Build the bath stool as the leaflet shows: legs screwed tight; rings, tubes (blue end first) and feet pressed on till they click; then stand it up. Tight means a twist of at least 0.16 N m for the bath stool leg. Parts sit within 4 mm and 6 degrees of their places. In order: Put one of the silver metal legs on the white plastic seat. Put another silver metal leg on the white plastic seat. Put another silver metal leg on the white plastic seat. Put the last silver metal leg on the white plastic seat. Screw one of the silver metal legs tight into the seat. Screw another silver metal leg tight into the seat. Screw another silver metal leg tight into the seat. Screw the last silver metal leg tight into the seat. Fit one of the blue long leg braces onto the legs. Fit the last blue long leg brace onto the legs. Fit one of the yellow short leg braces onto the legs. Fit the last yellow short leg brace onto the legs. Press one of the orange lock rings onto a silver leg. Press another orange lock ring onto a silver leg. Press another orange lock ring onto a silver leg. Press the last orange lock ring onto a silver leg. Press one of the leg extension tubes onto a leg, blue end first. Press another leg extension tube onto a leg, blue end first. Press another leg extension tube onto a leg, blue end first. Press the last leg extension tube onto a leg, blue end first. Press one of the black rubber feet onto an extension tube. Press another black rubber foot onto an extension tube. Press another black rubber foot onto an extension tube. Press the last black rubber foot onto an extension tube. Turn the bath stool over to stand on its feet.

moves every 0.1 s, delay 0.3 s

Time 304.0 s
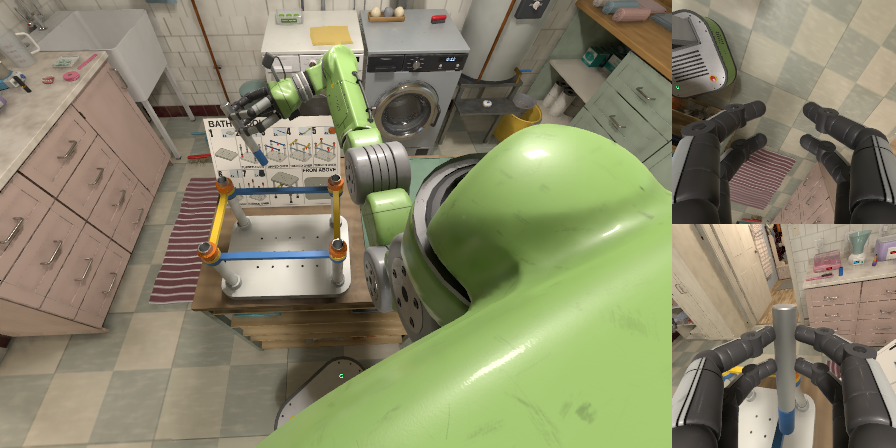C557 R442599385410525465469520593015t519486645i518517646m482517646r482486645e517587332 L367660164500600500410500457034t518525646i518475646m482475647r482525647e434612199 E460557

R484511488503492513500
R492518493502496508500t500520491i500466481
R498520496
R501513498500499501500
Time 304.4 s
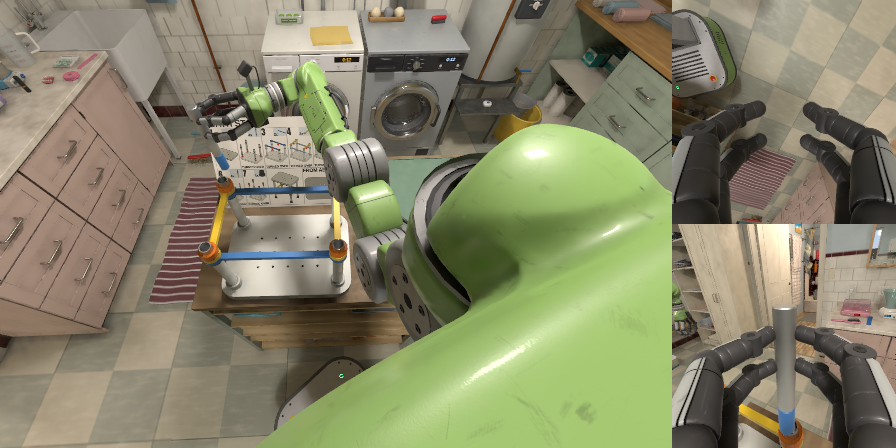C557 R428597376415502448448502585015t519486645i518517646m482517646r482486645e508589336 L367660164500600500410500457034t518525646i518475646m482475647r482525647e434612199 E460557

hold
R501499499
Rt500520490i500468482m500467482r500529484
hold
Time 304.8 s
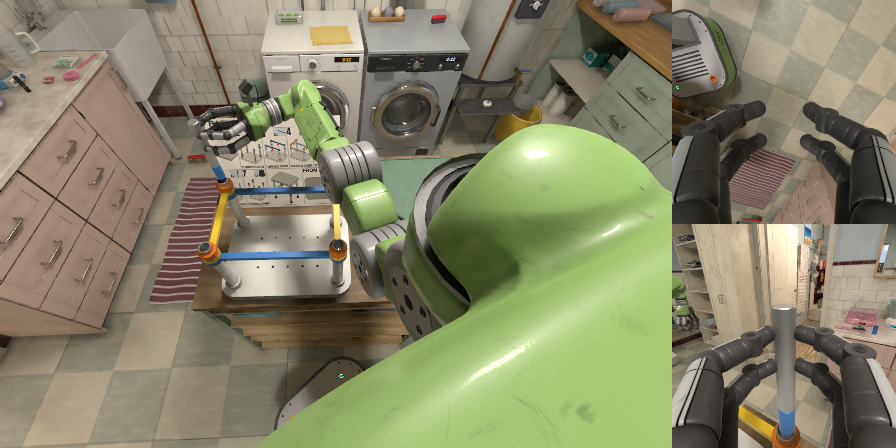C557 R427603375416500446446499584015t519486645i518516645m482517646r482486645e507592337 L367660164500600500410500457034t518525646i518475646m482475647r482525647e434612199 E460557

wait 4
R502500498
R502502498499500501500
R502503499
R501503499
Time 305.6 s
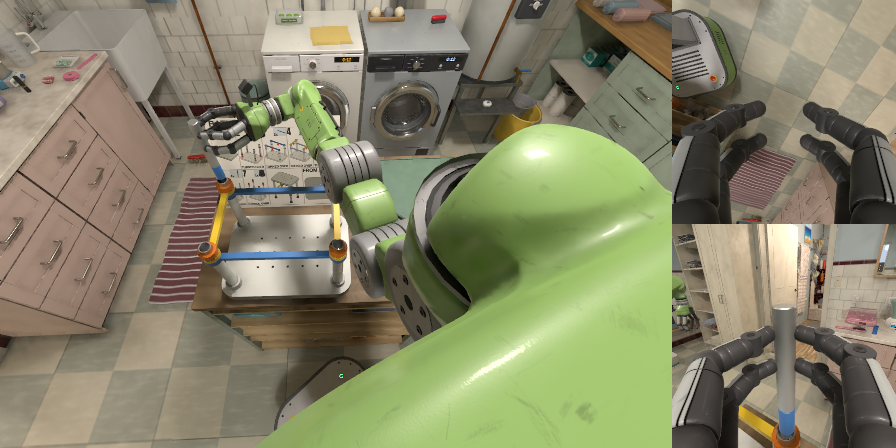C557 R427603375416500446446500584015t519486645i518516645m482517646r482486645e507592337 L367660164500600500410500457034t518525646i518475646m482475647r482525647e434612199 E460557

R501504499
R501505499
R501505499
R501504499
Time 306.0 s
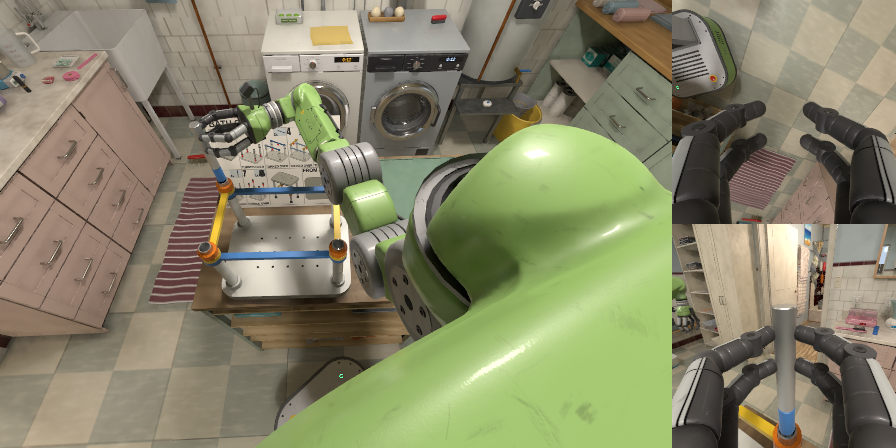C557 R427605375416499446446500584015t519486645i518516645m482517646r482486645e507593337 L367660164500600500410500457034t518525646i518475646m482475647r482525647e434612199 E460557

hold
hold
hold
R502511499
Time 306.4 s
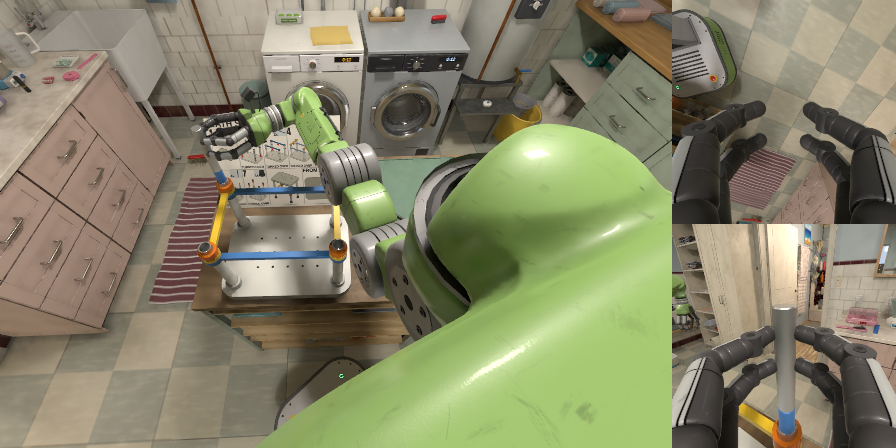C557 R427607375416499446446500584015t519486645i518516645m482517646r482486645e506593337 L367660164500600500410500457034t518525646i518475646m482475647r482525647e434612199 E460557

R501523499
R501525499m500468482r500528485
R501521499
R501518499
R502517498
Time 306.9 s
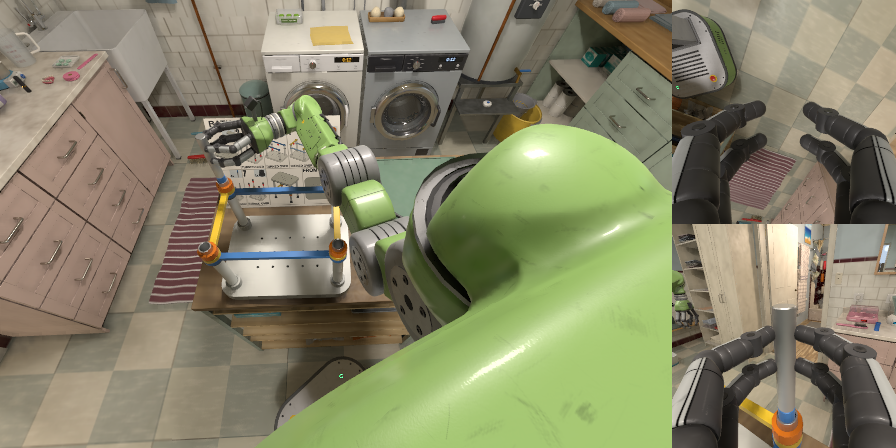C557 R427615375416499446446500584015t519486645i518516645m482517646r482486645e506596338 L367660164500600500410500457034t518525646i518475646m482475647r482525647e434612199 E460557

R502518498i500468483r500530484
R501517499
R501510499
R501504499
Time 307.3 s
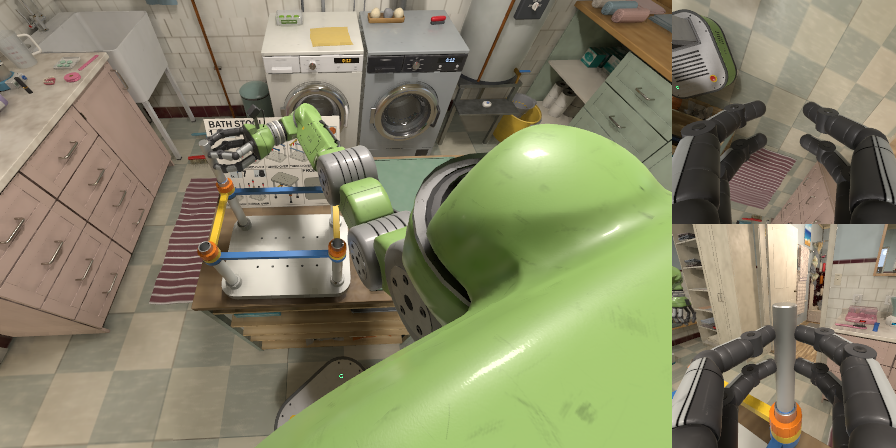C557 R426617376415498447447498585015t519486645i518517646m482516645r482486645e505597341 L367660164500600500410500457034t518525646i518475646m482475647r482525647e433612201 E460557

R501498499
R502494499
R502494498
R502494498
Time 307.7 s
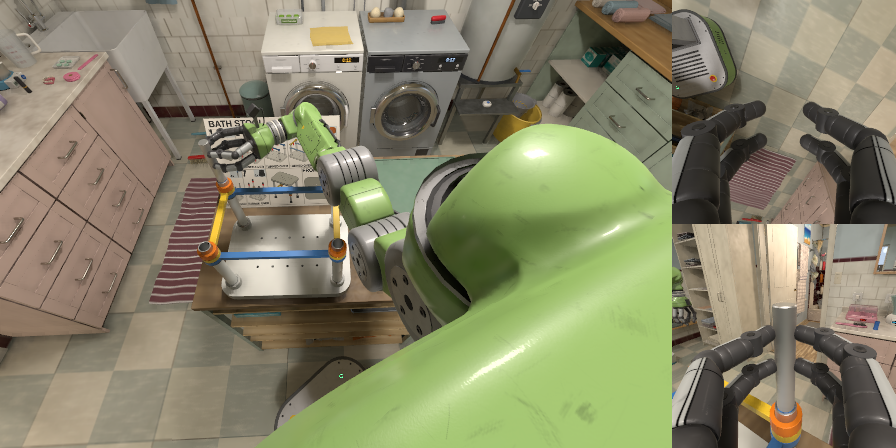C557 R427617375416499447447499584015t519486645i518516645m482516645r482486645e505597340 L367660164500600500410500457034t518525646i518475646m482475647r482525647e434612200 E460557

hold
Re502522495
hold
hold
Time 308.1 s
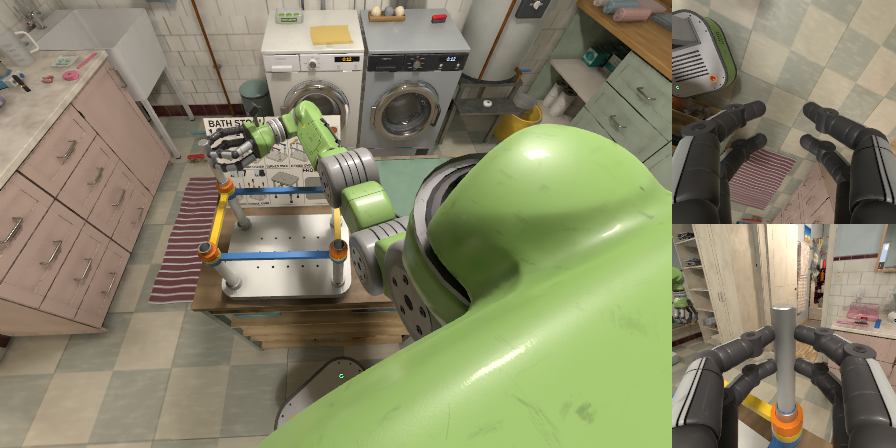C557 R427616374416499446446500584015t519486645i518516645m482516645r482486645e507597338 L368659163500600500410500457034t518525646i518475646m482475647r482525647e435612199 E460557

hold
R500501499
R500505499t500516492i500476488m500475488r500523488
R501504498t500505498i500491497m500491497r500508497
R502504498500500499500t500499500i500501500m500501500r500500501
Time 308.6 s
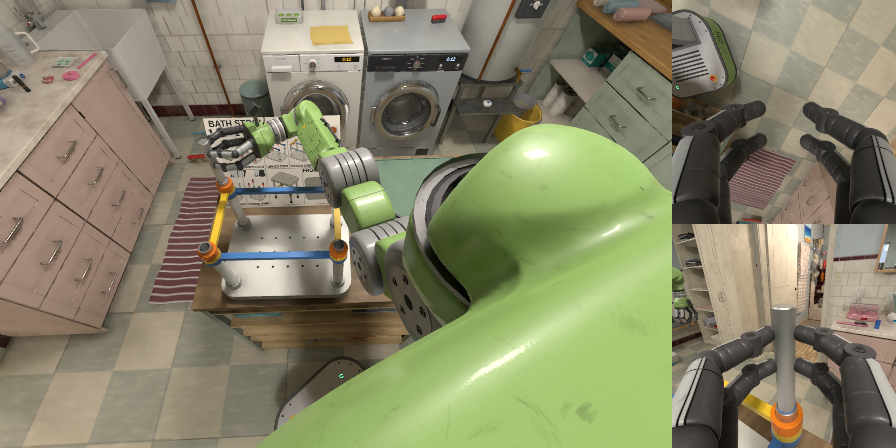C557 R427616374416499446446500584015t519486645i518516645m482516645r482486645e506596338 L368659163500600500410500457034t518525646i518475646m482475647r482525647e434612199 E460557

R501504498t500499500i500501500m500501500r500499500
Rt500498500i500501500m500501500r500499500
Rt500498500i500501500m500501500r500498500
Rt500496500i500503500m500503500r500497500
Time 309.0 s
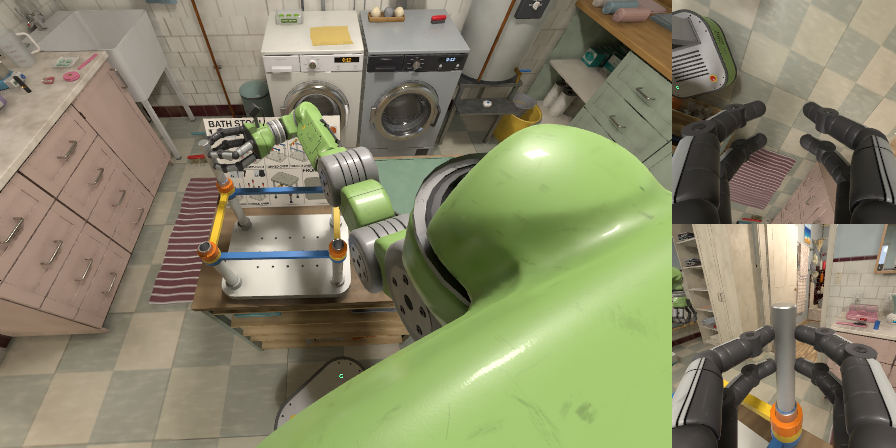C557 R427617375416499447447500584018t519484645i518518646m482518646r482484646e506597339 L367660164500600500410500457034t518525646i518475646m482475647r482525647e434612199 E460557

Rt500497500r500497500
hold
Rt500498500r500497500
Rt500498500i500501500m500501500
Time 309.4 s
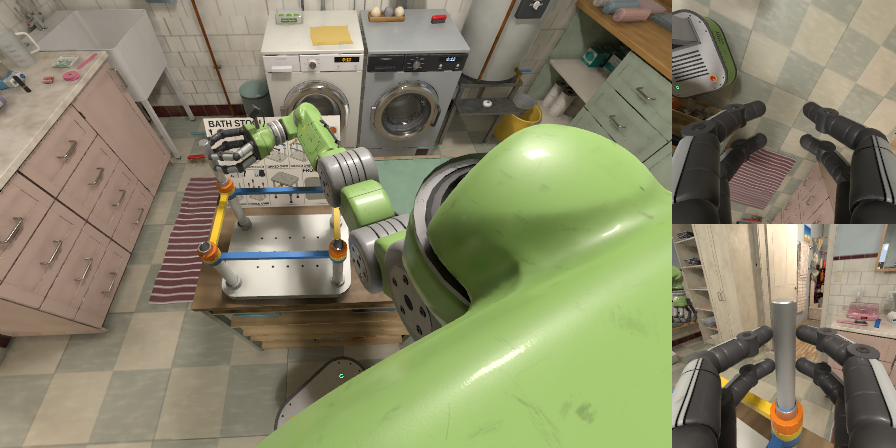C557 R427618375416499446446500584022t519482645i518520646m482520646r482482646e506597339 L367660164500600500410500457034t518525646i518475646m482475647r482525647e434612199 E460557

Rt500498501r500497501
R501499500t500498501i500501501m500502501
R501498499
R503496500i500501500m500501500
R512491506r500499500
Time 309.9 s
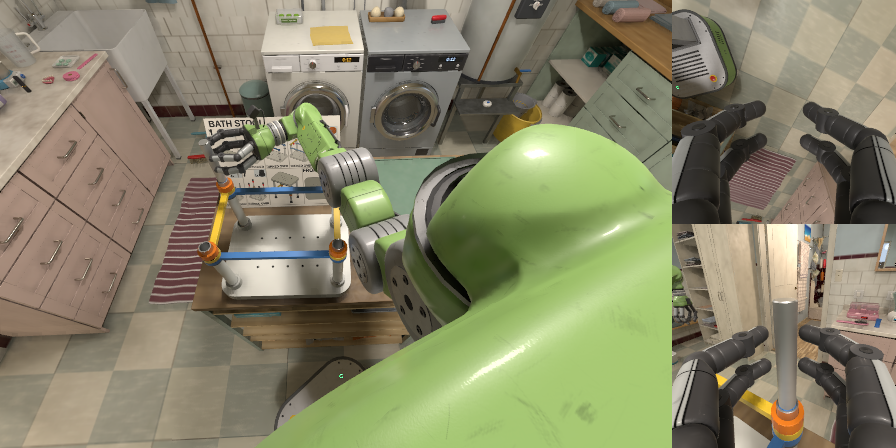C557 R427618375416499446446500584028t519478646i518522646m482522646r482478646e506597339 L367660164500600500410500457034t518525646i518475646m482475647r482525647e434612199 E460557

R523486512500501499500m500499500r500501500
R533486514500502495500r500501500
R541489513500503490500r500501500
R551494510501506485500
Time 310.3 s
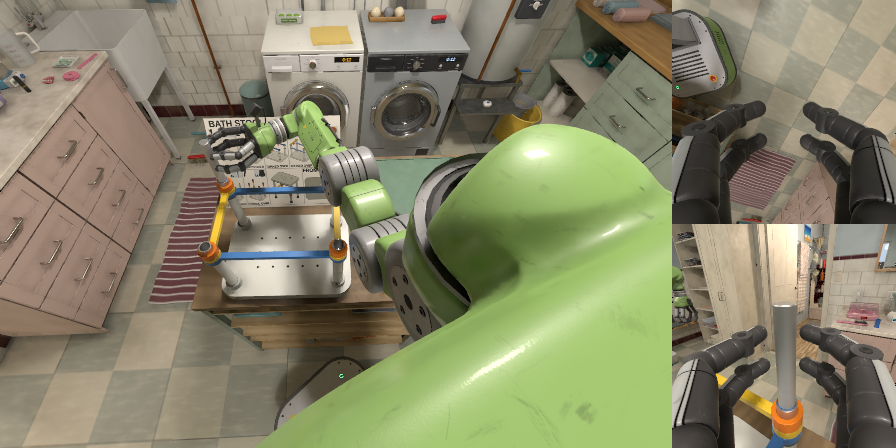C557 R429616376416500446446500584030t519477646i518523646m482523647r482477647e507596339 L368660164500600500410500457034t518525646i518475646m482475647r482525647e434612199 E460557

R558499506500509480500r500499500
R562504502499510478500i500499500
R562508500499511478500
R561513499498512479500
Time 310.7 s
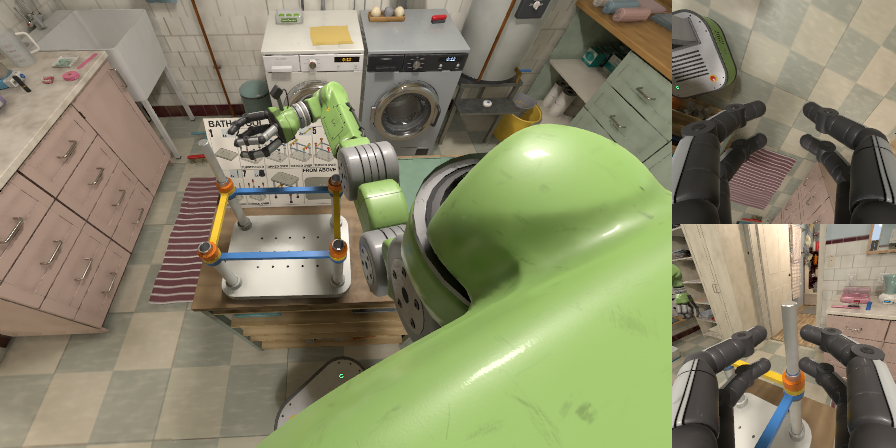C557 R446612382413512452452507588030t519477646i518523646m482523647r482478647e517592337 L367660163500600500410500457034t518525646i518475646m482475647r482525647e434612199 E460557

R560515498497512479500
R559516497497513479500
R559517497497514480500
R559519495496515481500
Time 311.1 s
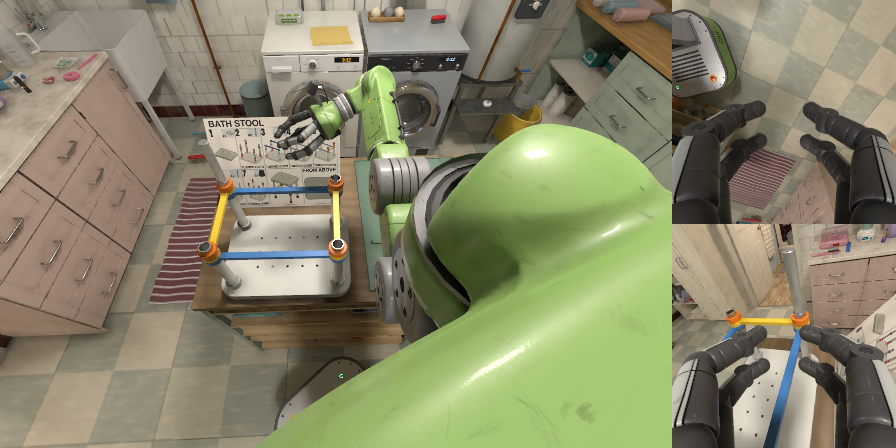C557 R472616384414539467474521594030t519477646i518523646m482523647r482477647e528591327 L367660164500600500410500457034t518525646i518475646m482475647r482525647e434612199 E460557

R558522493496516481500
R557524492496516481500
R555526491496517481500
R553529490495518481500
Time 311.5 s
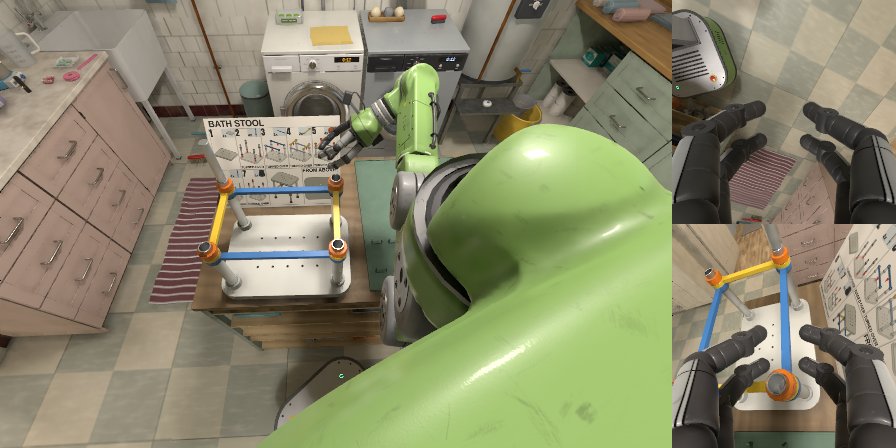C557 R501626382425564485507530595029t519477646i518522646m482523647r482477647e537591315 L367660164500600500410500457034t518525646i518475646m482475647r482525647e434612199 E460557

R553529488495518482500
R553529488496519483500
R553530487496520483500
R553530486495520484500
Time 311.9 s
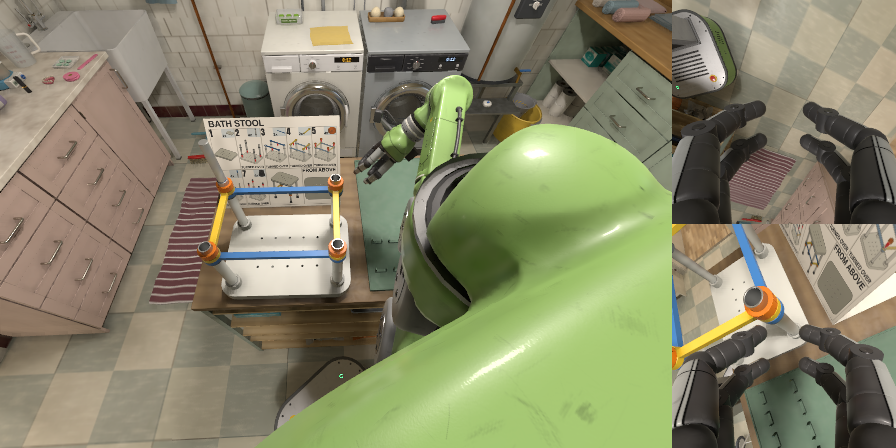C557 R523636380440580496536530588029t519477646i518522646m482523647r482477647e539597309 L367660164500600500410500457034t518525646i518475646m482475647r482525647e434612200 E460557

R553529486495520484500
R553529485496521483500
R552528485496521484500
R551527485497521485500
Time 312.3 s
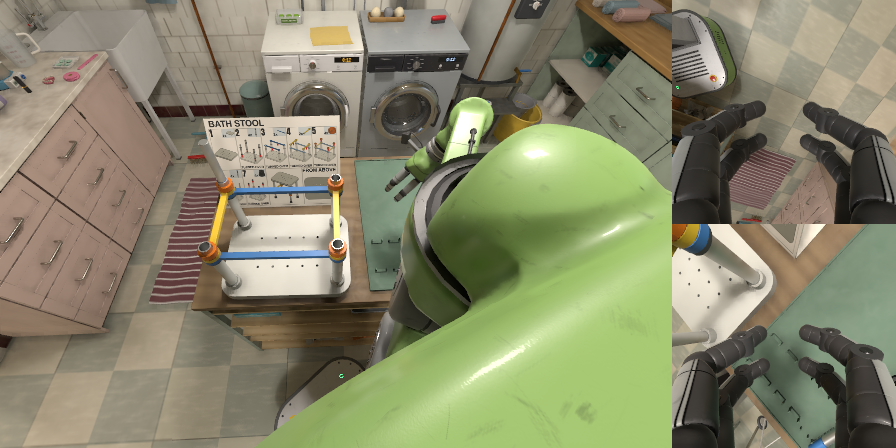C557 R546649375461592505566524571029t519477646i518522646m482523647r482477647e541604302 L367660164500600500410500457034t518525646i518475646m482475647r482525647e434612200 E460557

R548525485497520485500
R541521486497517487500
R535518488498515489500
R535518488498516489500
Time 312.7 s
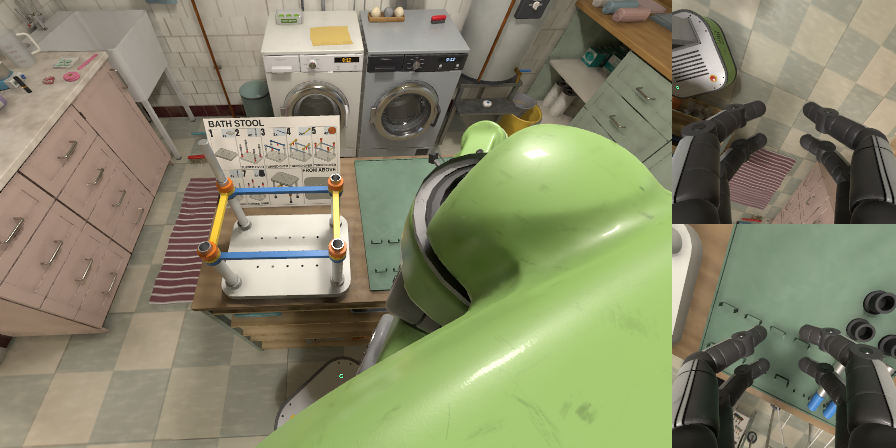C557 R569661369484598508589510545029t519477646i518522646m482522647r482477647e542611297 L367660164500600500410500457034t518525646i518475646m482475647r482525647e434612200 E460557

R537520488497517489500
R533517489498514490500
R525512492499511492500
R514507495500506495500
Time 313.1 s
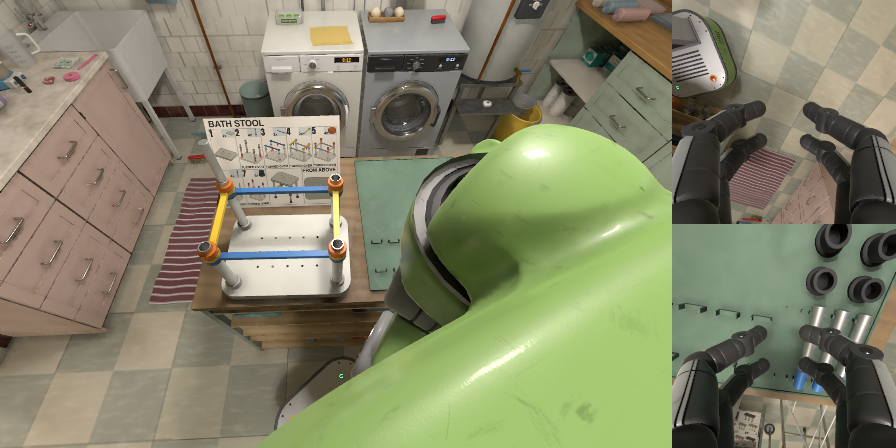C557 R587670363502600505598497521029t519477646i518522646m482522647r482477647e543616296 L367660164500600500410500457034t518525646i518475646m482475647r482525647e434612200 E460557

hold
R500500499500500499500
hold
R500502500
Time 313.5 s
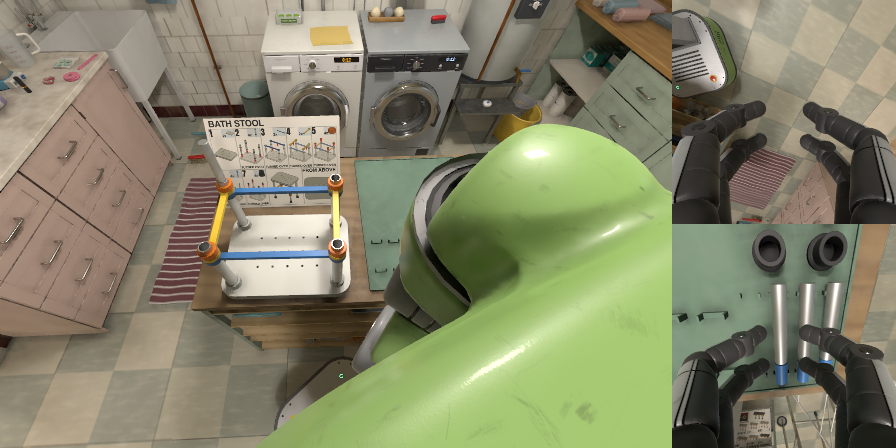C557 R598675359513599501599487505029t519477646i518522646m482522647r482477647e545619296 L367660164500600500410500457034t518525646i518475646m482475647r482525647e433612199 E460557

R500513500
R500525500
R499529500
R499528500
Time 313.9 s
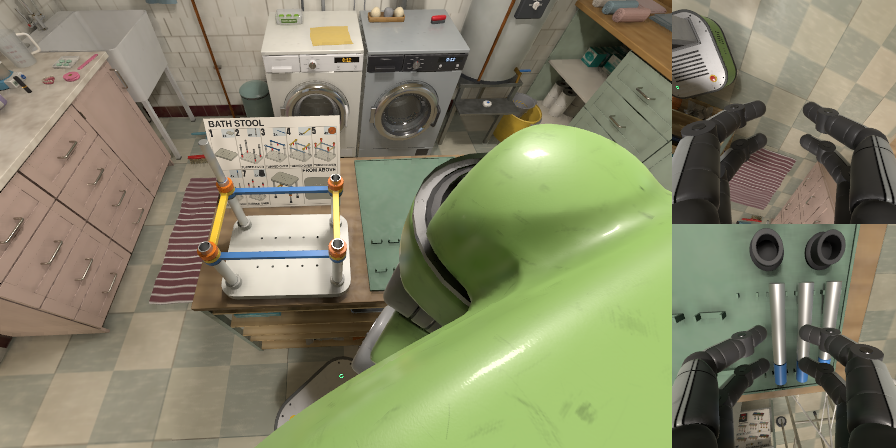C557 R598676359514599501599486505029t519477646i518522646m482522647r482477647e545620296 L367660164500600500410500457034t518525646i518475646m482475647r482525647e434612200 E460557

R500525500
R500522500
R500513499
hold
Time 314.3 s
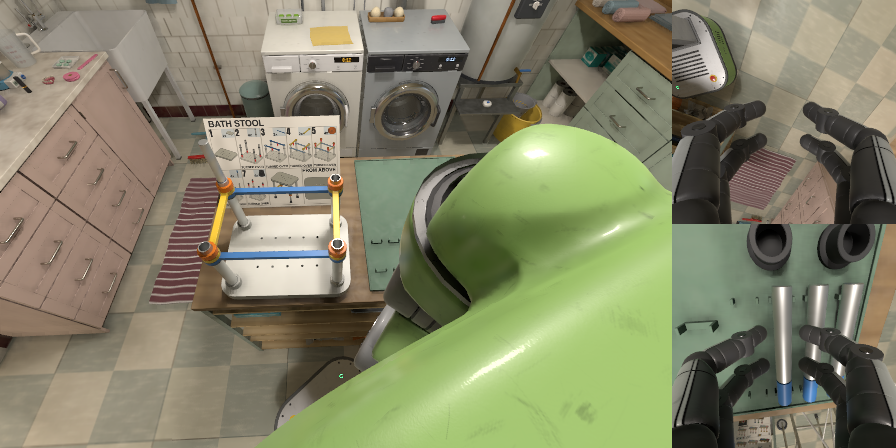C557 R598687359514599501599486505029t519477646i518522646m482522647r482477647e544623296 L367660164500600500410500457034t518525646i518475646m482475647r482525647e433612200 E460557

hold
Rt500502500i500498500m500497500r500503500
Rt500505500i500496500m500494500r500505500
hold
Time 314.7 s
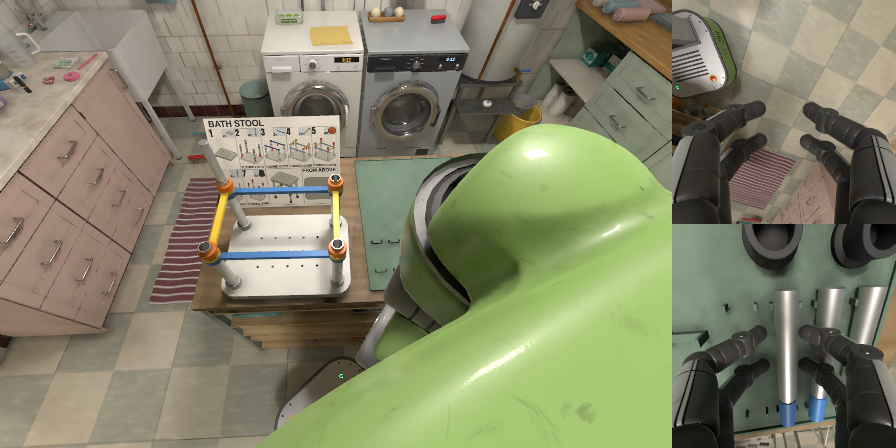C557 R598694359514599501599486505029t519477646i518522646m482522647r482477647e545624296 L367660164500600500410500457034t518525646i518475646m482475647r482525647e434612199 E460557

Rt500505500i500496500m500498500r500505500
Rt500505500i500501500m500500499r500505500
Rt500506498i500490497m500487496r500510497
Rt500514494i500477490m500474489r500522490
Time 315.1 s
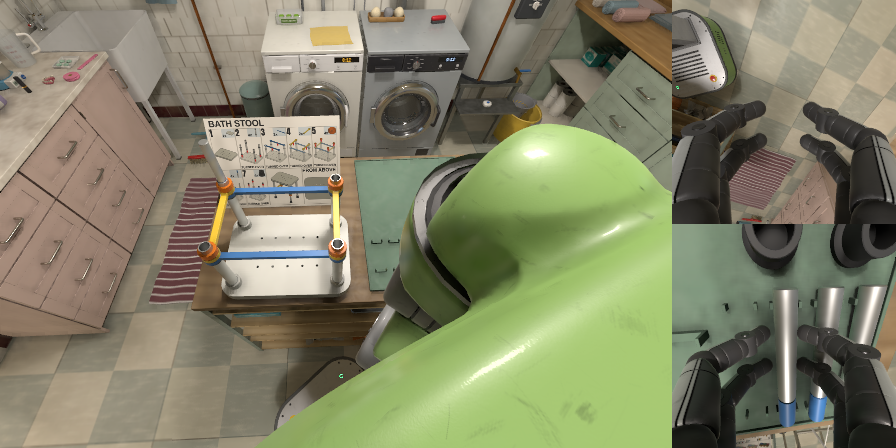C557 R598693359514599501599486505022t519481646i518520646m482519647r482481647e544624296 L367660164500600500410500457034t518525646i518475646m482475647r482525647e434612200 E460557

Rt500518491i500470486m500468485r500526486
Rt500516492i500473487m500471486
Ri500475488r500524488
hold
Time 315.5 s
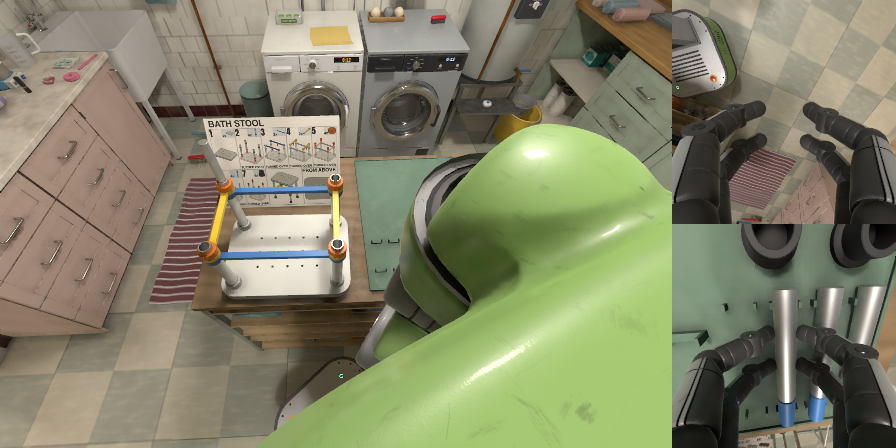C557 R598693359514599501599486505016t519485646i518518646m482518647r482485646e544624296 L367660164500600500410500457034t518525646i518475646m482475647r482525647e433612200 E460557

hold
R499484500
R498468500
R495462501502498503500
R491464503504496507500
R485465506507493510500
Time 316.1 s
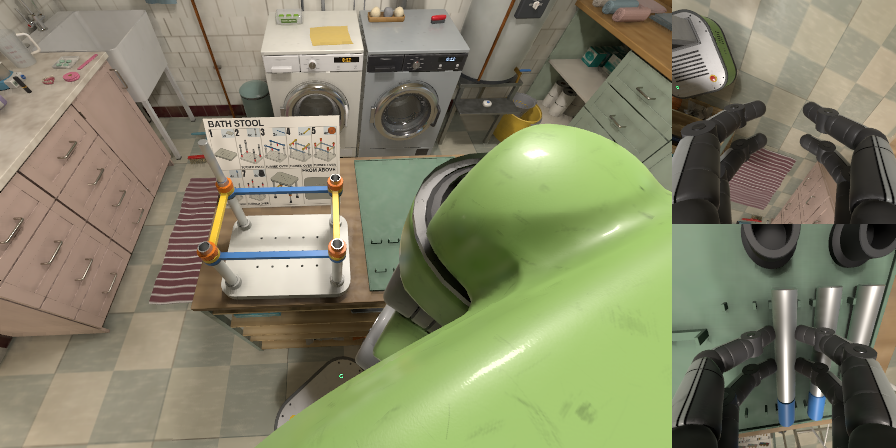C557 R597691359514599501599486505015t519486645i518517646m482517646r482486646e544624295 L367659164500600500410500457034t518525646i518475646m482475647r482525647e433612199 E460557

R478466509510490513500i500474487r500525487
R469465512511488516500
R462462515513486518500e500488497
R458462516514485518500m500471485e500494498
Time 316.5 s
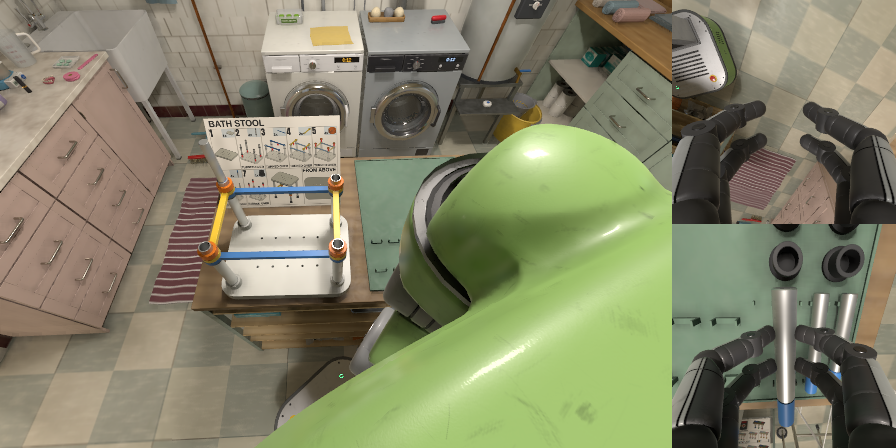C557 R593675361506599509599493510015t519486645i518517646m482517646r482486646e544619294 L367660164500600500410500457034t518525646i518475646m482475647r482525647e434612200 E460557

R456463516514485518500e500497500
R456463515514485517500e500497501
R456463515514485517500
R456463514514485517500
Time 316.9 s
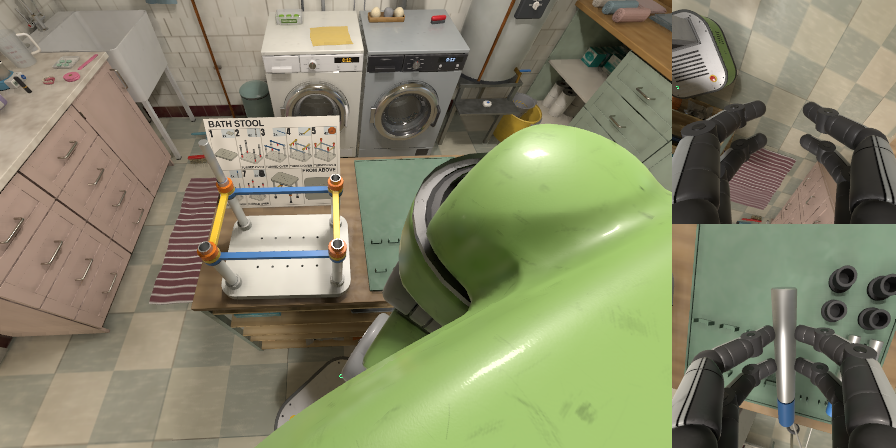C557 R574658369476593528593514533015t519486645i518517646m482517646r482486645e543614292 L367660164500600500410500457034t518525646i518475646m482475647r482525647e434612200 E460557

R456462513514485517500
R456461511515485517500
R456461510515485516500
R456460508515485516500
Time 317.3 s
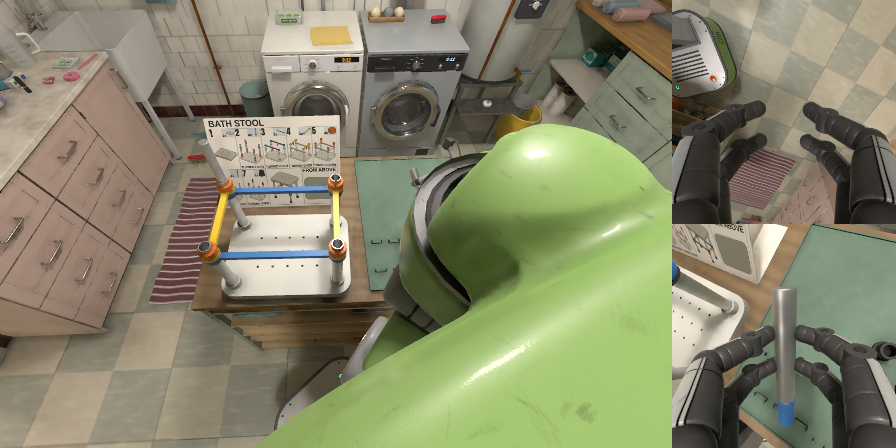C557 R554641376448577537578525557015t519486645i518517645m482517646r482486645e542611292 L367659164500600500410500457034t518525646i518475646m482475647r482525647e434612200 E460557

R457459506516485517500
R457460503516485517500
R457460501516485516500
R459462497516485516500
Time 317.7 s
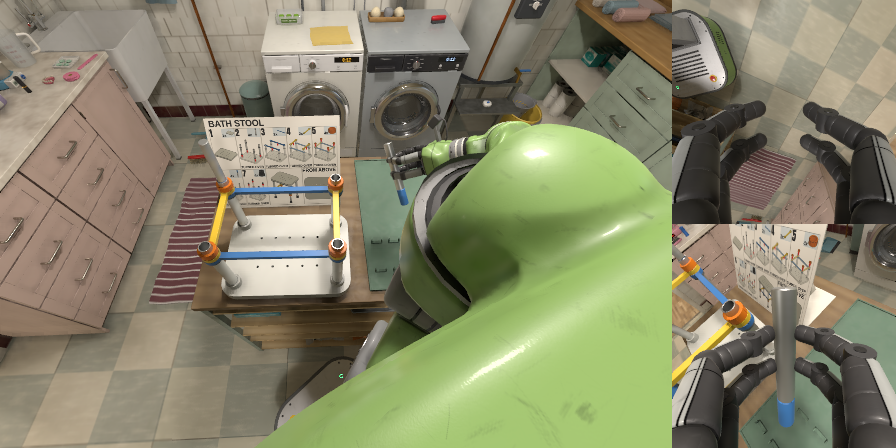C557 R534624380425554538558526578015t519486645i518517645m482517646r482486645e541608293 L367660164500600500410500457034t518525646i518475646m482475647r482525647e434612200 E460557

R462466495515486516500
R469474494513488514500
R475483493512490512500
R479495493511491512500
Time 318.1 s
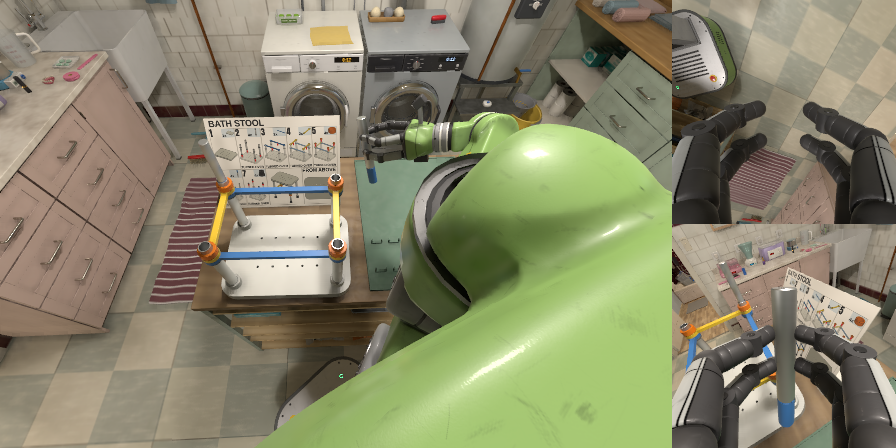C557 R515607379408527529534516593015t519486645i518517645m482517646r482486645e539608295 L367660164500600500410500457034t518525646i518475646m482475647r482525647e434612200 E460557

R482505494511491511500
R490514496507494507500
R497518498
R500513499
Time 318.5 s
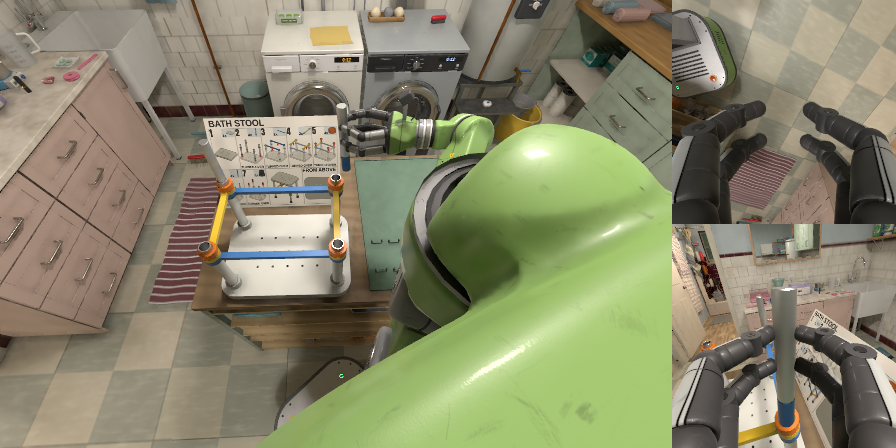C557 R505600377402508519519505598015t519486645i518517645m482517646r482486645e538610295 L367660164500600500410500457034t518525646i518475646m482475647r482525647e434612200 E460557

R501504499500500501500
R501500499
hold
hold
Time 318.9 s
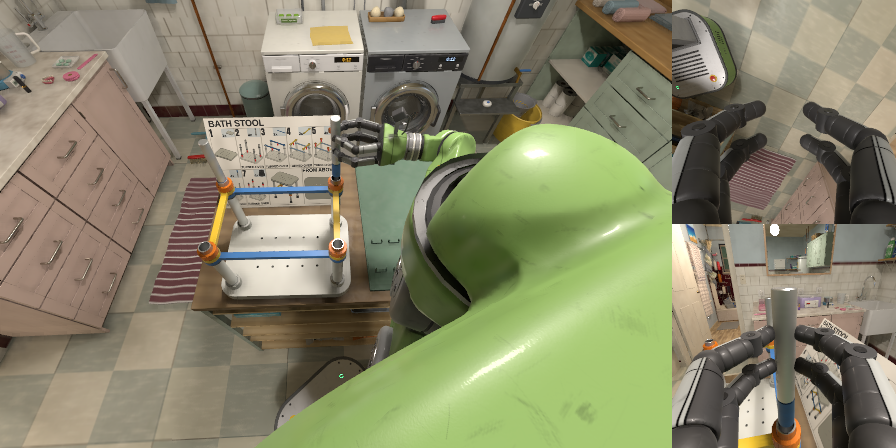C557 R502606376401501514514500599015t519486645i518517645m482517646r482486645e537614295 L367659164500600500410500457034t518525646i518475646m482475647r482525647e434612199 E460557

R500501499501500500500
R500503498
R501503498t500517492i500473487m500470485r500526487
R501503499
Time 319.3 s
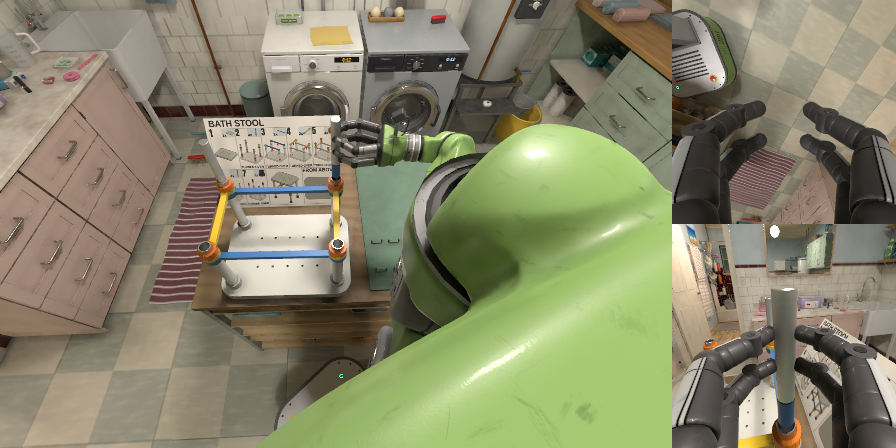C557 R502607376401500514514500599015t519486645i518517645m482517646r482486645e537614295 L367660164500600500410500457034t518525646i518475646m482475647r482525647e434612200 E460557

R501504500
R501505500
R501505499
R501505499
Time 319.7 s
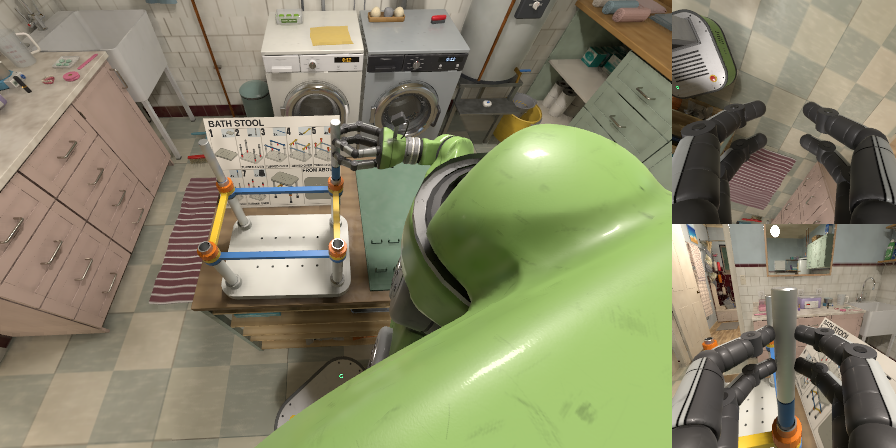C557 R502608376401500514514499599015t519486645i518517646m482517646r482486646e537614295 L367660164500600500410500457034t518525646i518475646m482475647r482525647e434612200 E460557

hold
hold
hold
R500511499
